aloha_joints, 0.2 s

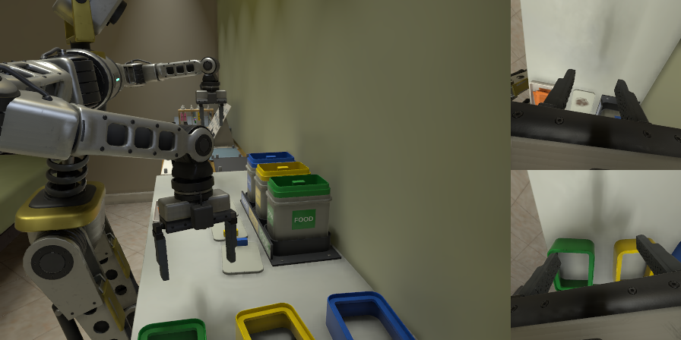R joints 96 102 -117 135 -111 77 -67, 250 -388 129, 2 -7 -100, 98 22 0, 110. L joints 87 78 -80 102 91 -97 -69, 399 413 252, 0 0 -100, 100 -5 0, 58. Torso joints 453. Base. Camera 194 -959 457, 25 93 -27, 96 -26 0
[1.515, 1.368, -1.399, 1.782, 1.587, -1.688, -1.205, 0.53, 1.675, 1.779, -2.051, 2.349, -1.929, 1.346, -1.167, 1.00, 0.453, 0.000, 0.000, 0.000]

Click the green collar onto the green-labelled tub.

[1.514, 1.368, -1.400, 1.782, 1.585, -1.686, -1.205, 0.53, 1.661, 1.933, -2.055, 2.255, -1.905, 1.294, -1.297, 1.00, 0.454, 0.000, 0.000, 0.000]
